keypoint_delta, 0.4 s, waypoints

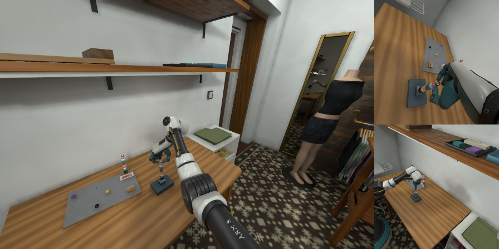R -125 463 546, 0 100 0, -98 0 -21, 9, tips 18 30 106, 18 64 108, 6 43 74, -10 40 66, -21 39 60. Base. Camera 628, 1 40 92, 100 -3 0

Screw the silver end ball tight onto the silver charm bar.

R500500500492500499508500502t500505500i501493500m500500499r500500500l500500500 B500500500
